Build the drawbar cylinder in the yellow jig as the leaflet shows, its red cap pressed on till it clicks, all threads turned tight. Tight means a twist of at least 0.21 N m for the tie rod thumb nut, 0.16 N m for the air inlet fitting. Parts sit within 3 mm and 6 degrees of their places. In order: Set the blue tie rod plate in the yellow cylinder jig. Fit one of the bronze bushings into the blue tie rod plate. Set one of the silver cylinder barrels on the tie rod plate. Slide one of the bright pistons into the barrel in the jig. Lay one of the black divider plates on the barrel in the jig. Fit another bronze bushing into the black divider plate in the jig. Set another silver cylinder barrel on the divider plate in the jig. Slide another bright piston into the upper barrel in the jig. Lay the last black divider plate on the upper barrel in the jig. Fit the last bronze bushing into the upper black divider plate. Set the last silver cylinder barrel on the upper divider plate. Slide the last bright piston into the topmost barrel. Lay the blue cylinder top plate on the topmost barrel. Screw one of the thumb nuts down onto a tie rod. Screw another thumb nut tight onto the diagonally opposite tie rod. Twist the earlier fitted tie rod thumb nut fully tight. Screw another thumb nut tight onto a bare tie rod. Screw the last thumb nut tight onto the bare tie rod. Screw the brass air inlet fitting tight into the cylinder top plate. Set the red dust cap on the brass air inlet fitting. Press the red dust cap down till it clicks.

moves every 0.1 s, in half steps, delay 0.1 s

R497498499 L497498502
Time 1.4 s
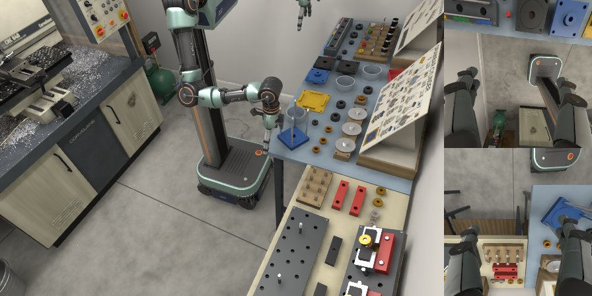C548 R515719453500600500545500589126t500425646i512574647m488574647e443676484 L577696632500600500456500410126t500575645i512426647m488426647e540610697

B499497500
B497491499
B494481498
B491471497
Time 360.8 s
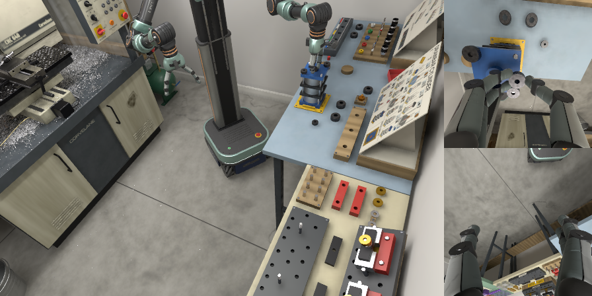C548 R426692519507599491591498541126t500425646i512574647m488574647e375665581 L570699531500600500453500412019t500519645i512483646m488482647e543656604

L527506495
L537508492
L537508492
L525510494
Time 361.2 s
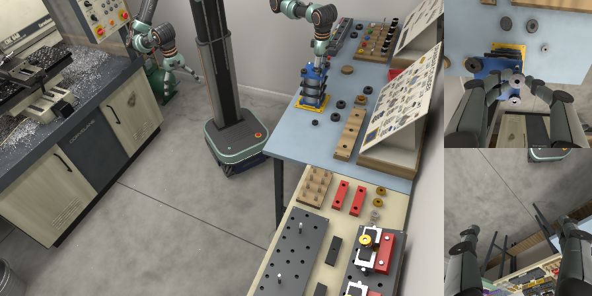C548 R426692519507599490591498541126t500425646i512574647m488574647e375665581 L576701529500600500453500412019t500519645i512483646m488482647e547652603

L512512500
L501512502
L499510503
hold
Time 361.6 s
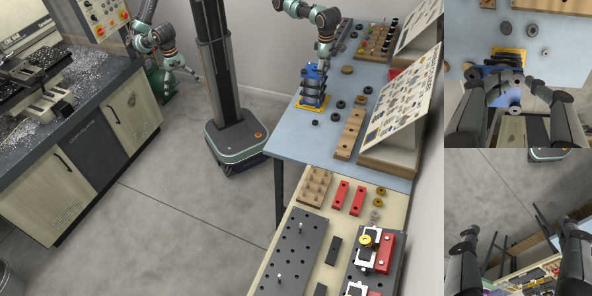C548 R426692519507599490591498541126t500425646i512574647m488574647e375665581 L578703528500600500453500412019t500519645i512484646m488483647e548651602

hold
hold
L500502504500544500500
L499500505500588500500
L500500507500610500500
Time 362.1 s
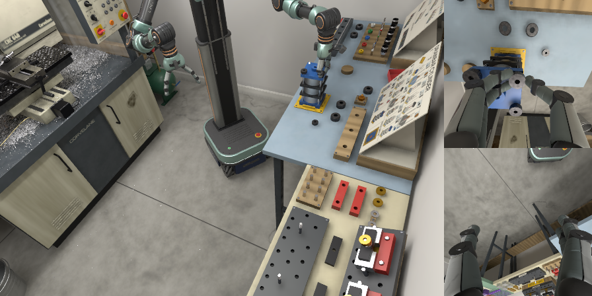C548 R426692519507599490591498541126t500425646i512574647m488574647e375665581 L578703528500600500429500430019t500519645i512484646m488483647e548651602

L500500507500612500500
L501500506500610500500
L501500506500610500500
L501500506500610500500
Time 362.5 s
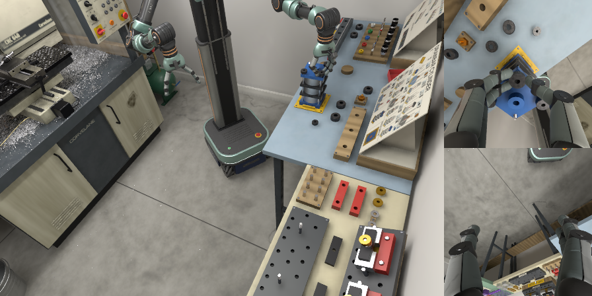C548 R426692519507599491591498541126t500425646i512574647m488574647e375665581 L577704528500600500400500503019t500519645i512484646m488483646e548651603

L502498508500610500500
L502498508500610500500
L502498508500608500500
L502498508500610500500
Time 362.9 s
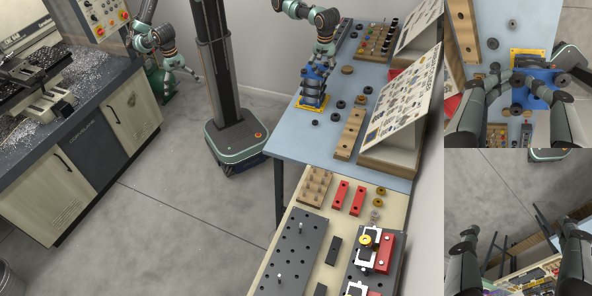C548 R426692519507599491591498541126t500425646i512574647m488574647e375665581 L578704529500600500425500567019t500519645i512483646m488483646e548652603

L502498508500610500500
L503498505500608500500
L503498505500610500500
L503498505500608500500
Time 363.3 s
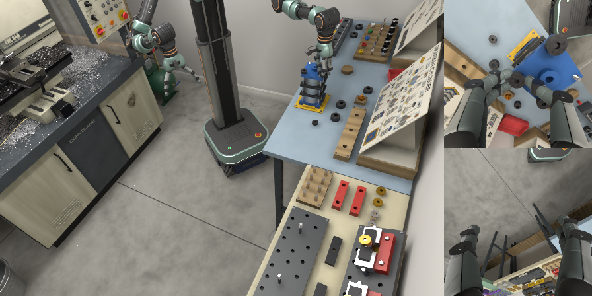C548 R426692519507599491591498541126t500425646i512574647m488574647e375665581 L578704529500600500507500600019t500519645i512483646m488483647e548652603

L503498505502610499500
L505498504502612499500
L505498504500608500500
L503498505500608500500
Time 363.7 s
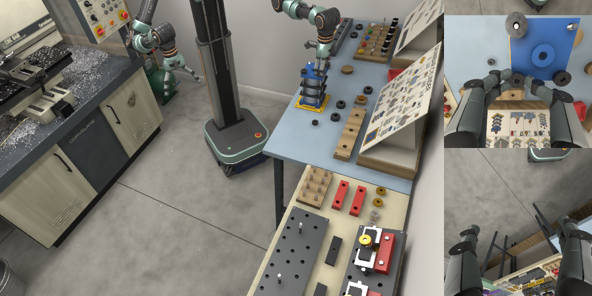C548 R426692519507599491591498541126t500425646i512574647m488574647e375665581 L578704529500600500576500565019t500519645i512483646m488482647e548652603

L504498502500610500500
L504498502500610500500
L502498503500610500500
L502498503500608500500
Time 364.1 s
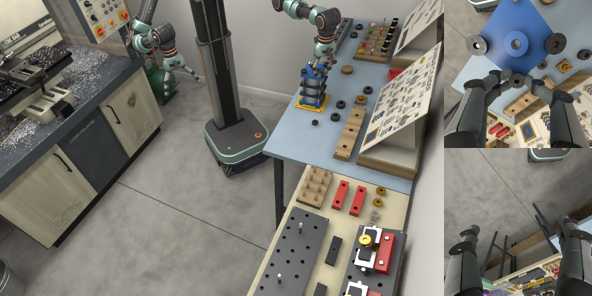C548 R426692519507599491591498541126t500425646i512574647m488574647e375665581 L578704528500600500599500489019t500519645i512483646m488482647e548651603

L502498503500608500500
L502498503500610500500
L501498502500604500500
L500498504500564500500
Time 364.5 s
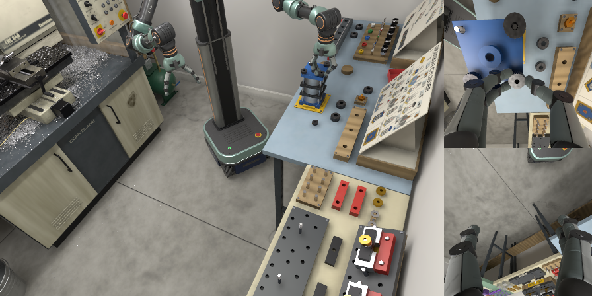C548 R426692519507599491591498541126t500425646i512574647m488574647e375665581 L578704528500600500570500429019t500519645i512483646m488482647e549650602

L500498504500526500500
hold
hold
Lt500492497i500506498m500507498
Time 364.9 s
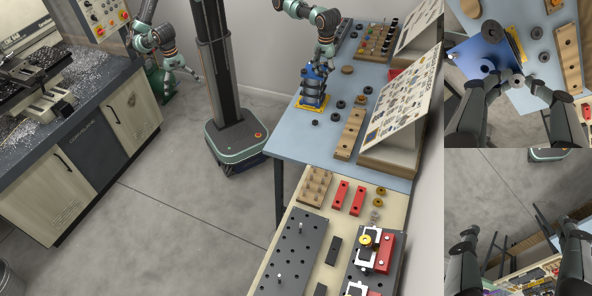C548 R426692519507599491591498541126t500425646i512574647m488574647e375665581 L578704528500600501555501416021t500520645i512483646m488481647e548650602

Lt500497499i500502499m500502499
Lt500501500i500499500m500499500
L502498503t500502500i500498500m500498500
Lt500503500i500497500m500497500
Li500497500
Lt500501500
Li500498500m500499500
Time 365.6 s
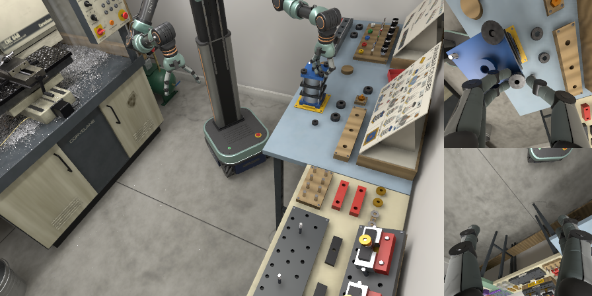C548 R426692519507599491591498541126t500425646i512574647m488574647e375665581 L578704528500600501555501416027t500523645i512479647m488479647e549650602

L500498504498492501500m500499500
L500498504497454499500
L500498504500412500500i500499500
L500498504500392500500
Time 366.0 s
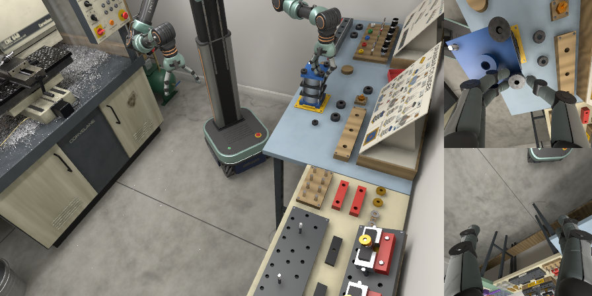C548 R426692519507599490591498541126t500425646i512574647m488574647e375665581 L578704528500600500584500446028t500523645i512478647m488478647e548651603

L500496504500384500500
L500498504500384500500
L500498504500388500500
L501498506500384500500
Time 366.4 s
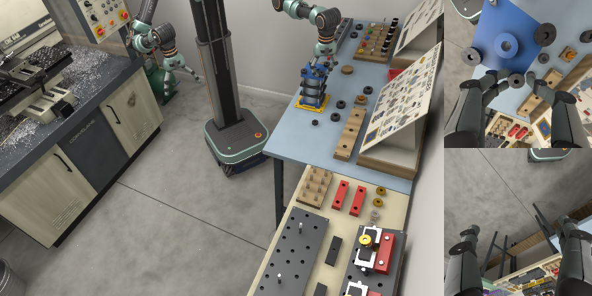C548 R426692519507599490591498541126t500425646i512574647m488574647e375665581 L578704529500600500599500517028t500523645i512478647m488478647e548651603

L500498507500386500500
L499498505500384500500
L498498504500388500500
L499498503500386500500
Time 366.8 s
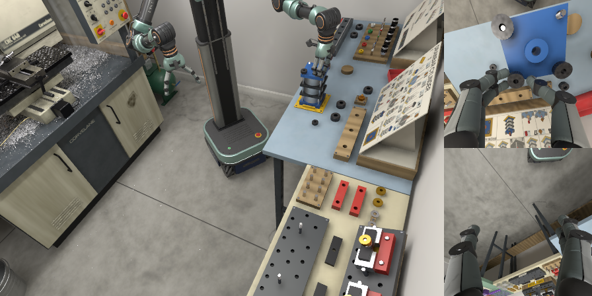C548 R426692519507599490591498541126t500425646i512574647m488574647e375665581 L578704529500600500545500589028t500523645i512478647m488478647e548652603

L499498503500384500500
L499498503500384500500
L498498504499384498500
L498498504499386498500
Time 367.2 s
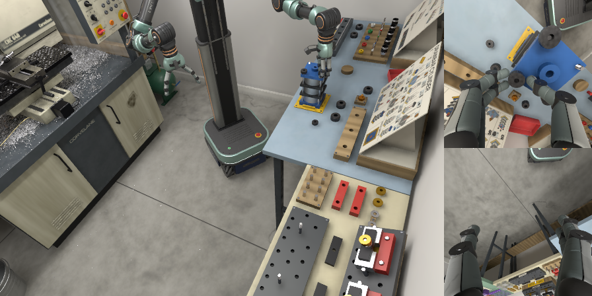C548 R426692519507599491591498541126t500425646i512574647m488574647e375665581 L578704529500600500472500596028t500523645i512478647m488478647e548652603

L499498503500388500500
L499498503500386500500
L499498503500386500500
L499498503500386500500
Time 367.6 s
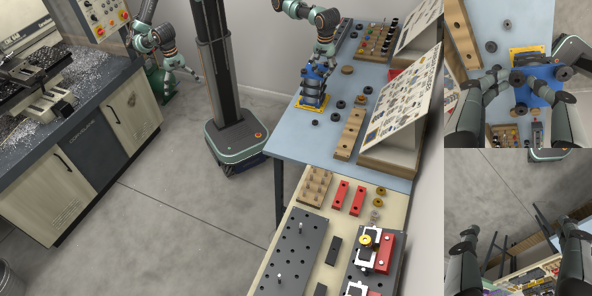C548 R426692519507599491591498541126t500425646i512574647m488574647e375665581 L577704529500600501407500536028t500523645i512478647m488478647e548652603

L501496502499386498500
L501496502499384498500
L500498500498386501500
L500498500498386501500
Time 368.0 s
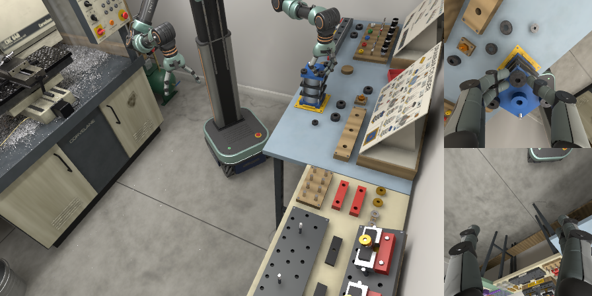C548 R426692519507599490591498541126t500425646i512574647m488574647e375665581 L578704528500600500411500454028t500523645i512478647m488478647e548651603

L501498502500384500500
L502498503500388500500
L502498503500386500500
L502498503500386500500
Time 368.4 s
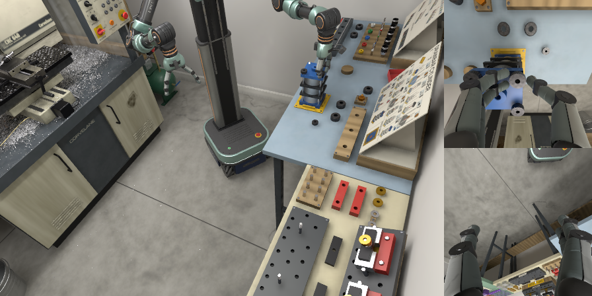C548 R426692519507599491591498541126t500425646i512574647m488574647e375665581 L578704528500600500475500403028t500523645i512478647m488478647e548651602

L502498503500394500500
L502498503500432500500
hold
L499498503500496500500
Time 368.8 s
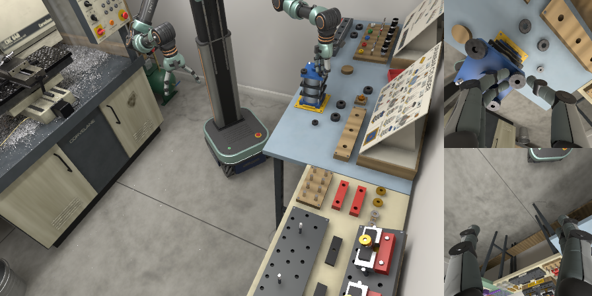C548 R426692519507599490591498541126t500425646i512574647m488574647e375665581 L578704528500600500515500401028t500523645i512478647m488478647e548651602

hold
hold
Lt500496500i500504500m500505500
Lt500495500i500505500
Lt500499500i500501500m500501500
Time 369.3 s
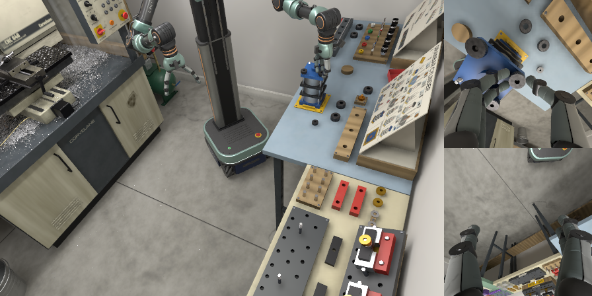C548 R426692519507599491591498541126t500425646i512574647m488574647e375665581 L578704528500600500515500401022t500520645i512481646m488481647e548651602

Lt500492497i500505498m500506498
L500498504t500483493i500511496m500513495
Lt500478490i500516494m500517493
L500498504500508500500i500514495
L499496505500546500500t500484494i500510497m500513496
L499496505500588500500t500486495i500508497m500512496
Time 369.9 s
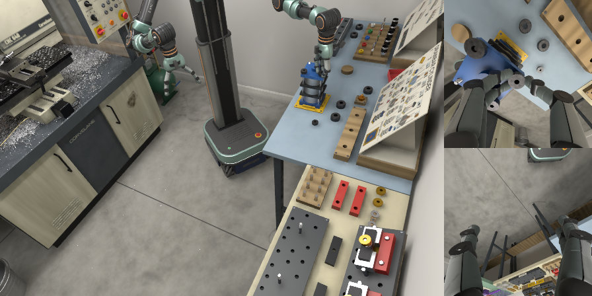C548 R426692519507599491591498541126t500425646i512574647m488574647e375665581 L578704528500600500509500400018t500518645i512484645m488482646e548651602

L499496505500610500500t500485494i500509497
L497496507500614500500t500483493i500510496m500513495
L497498507500616500500t500482492i500511496m500514495
L497498507500616500500t500481492i500512496m500515495
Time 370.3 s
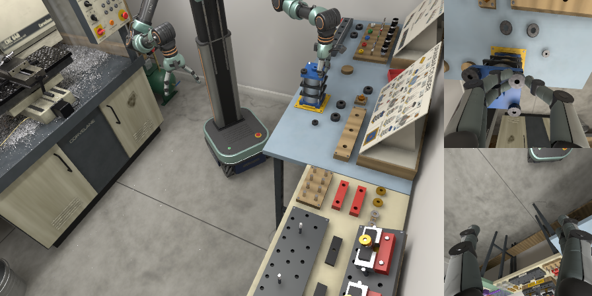C548 R426692519507599491591498541126t500425646i512574647m488574647e375665581 L578704528500600500436500423018t500519645i512484646m488482646e548651602

L497496507500614500500t500482492m500514495
L500496507500614500500
L500498507501614502500t500483493i500512496
L500498507501616502500
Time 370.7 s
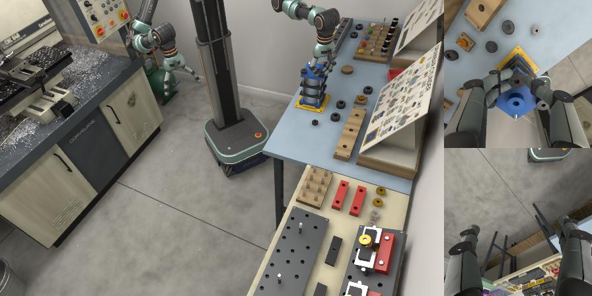C548 R426692519507599491591498541126t500425646i512574647m488574647e375665581 L577704528501600500400501496018t500518645i512483646m488482646e548651603

L500496507500614500500i500511496m500513495
L501496506498616501500t500484493
L501498506500614500500t500484494
L501498506500612500500
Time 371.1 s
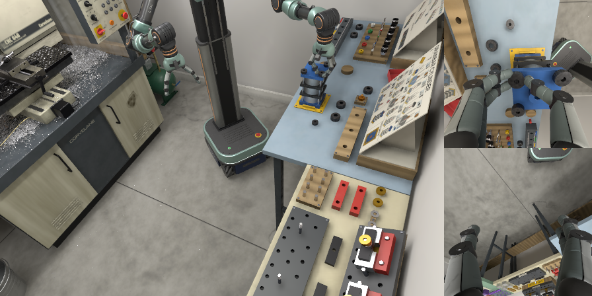C548 R426692519507599491591498541126t500425646i512574647m488574647e375665581 L577704529500600500431500572018t500518645i512483646m488482646e548652603

L503496505500614500500t500489496i500507498m500509497
L503498505501614502500t500490496
L502498503500612500500t500489496m500510497
L502498503500616500500t500490496m500509497
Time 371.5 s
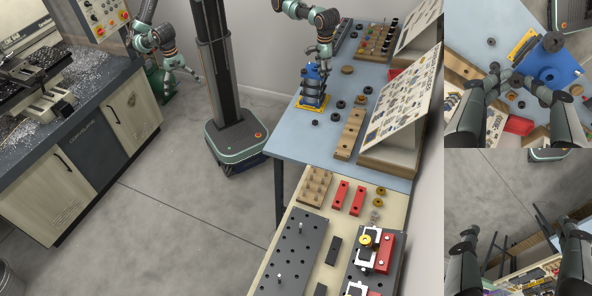C548 R426692519507599491591498541126t500425646i512574647m488574647e375665581 L578704529500600500506500600019t500518645i512483646m488482646e548652603

L502498503500616500500
L501498502500616500500
L501498502500614500500
L501498502500612500500
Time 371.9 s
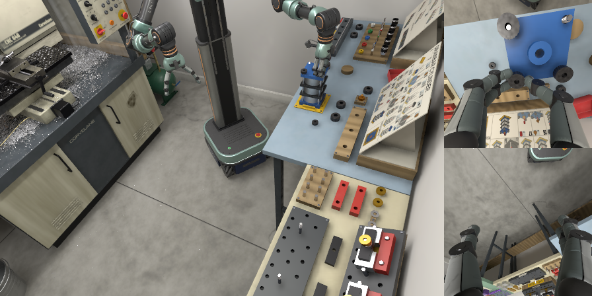C548 R426692519507599490591498541126t500425646i512574647m488574647e375665581 L578704529500600500578500562019t500519645i512483646m488482646e548652603

L501498502500614500500
L500498500500614500500
L498498501500614500500
L498498501500614500500
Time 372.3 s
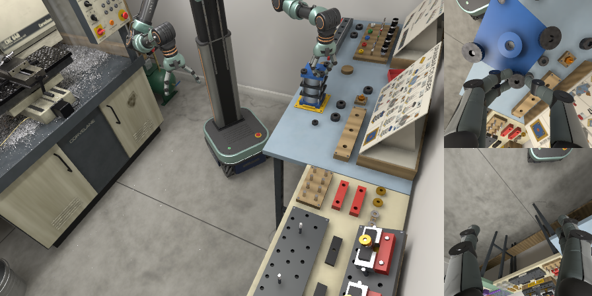C548 R426692519507599490591498541126t500425646i512574647m488574647e375665581 L578704528500600500596500473019t500519645i512483646m488482646e548651603

L498498501500614500500t500489496
L498498501500608500500
L497498502500568500500
hold
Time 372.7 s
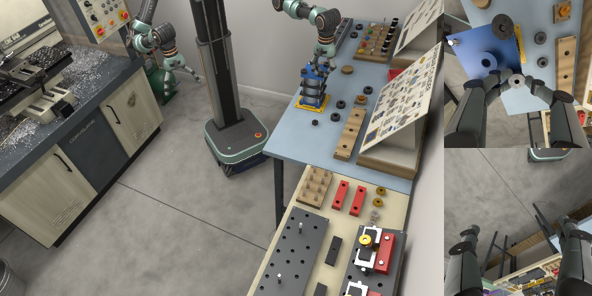C548 R427692519507599490591498541126t500425646i512574647m488574647e375665581 L578704528500600500556500417019t500519645i512483646m488482646e548651602

Lt500488496m500510497
Lt500486495i500509497m500511497
Lt500489496i500507497m500509497
Lt500496499i500502499m500503499
Lt500501500i500499500m500499500
Lt500502500i500498500m500498500
L499498503t500503500i500497500m500497500
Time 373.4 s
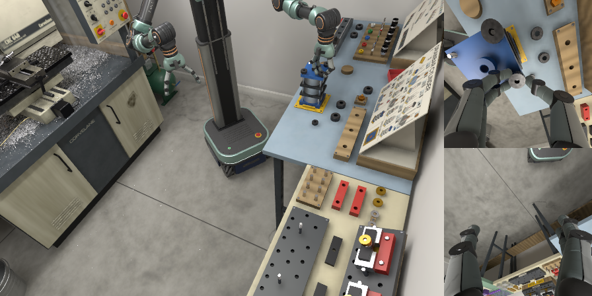C548 R427692519507599490591498541126t500425646i512574647m488574647e375665581 L578704528500600500555500417022t500521645i512482646m488481647e548651602

hold
hold
hold
L500496504500494500500
L501496506500454500500t500499500
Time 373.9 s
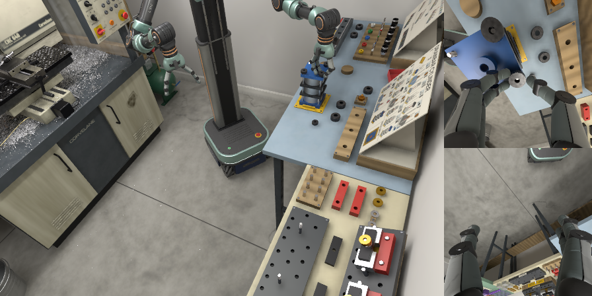C548 R426692519507599491591498541126t500425646i512574647m488574647e375665581 L578704528500600500555500417027t500523646i512479646m488478647e548651602

L501498506500412500500t500500499i500499500
L503500505500392500500t500501500
L502498503500388500500t500501500
L500498504499384498500
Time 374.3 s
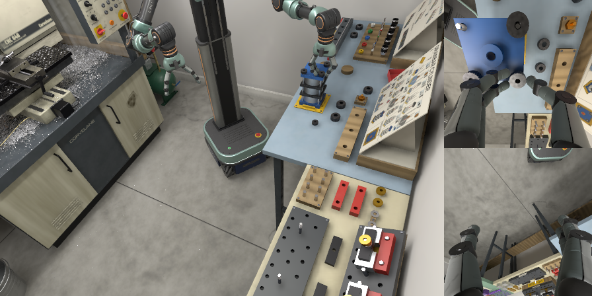C548 R426692519507599490591498541126t500425646i512574647m488574647e375665581 L578704528500600501594500465027t500523645i512479646m488478647e548651602

L499498505499386498500
L499498505500386500500m500499500
L500496504498388501500
L500498504500384500500
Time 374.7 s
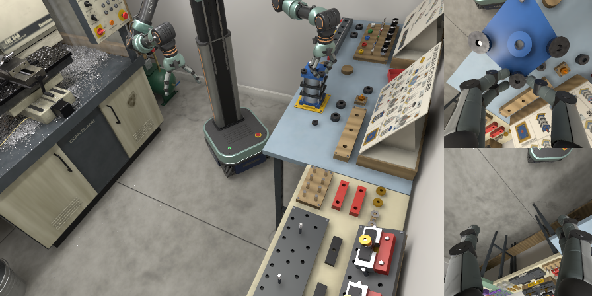C548 R426692519507599490591498541126t500425646i512574647m488574647e375665581 L578704529500600500583500556028t500523645i512479646m488478647e548651603

L499500505500386500500i500499500
L498498504500388500500
L499498505500386500500
L499496503500386500500
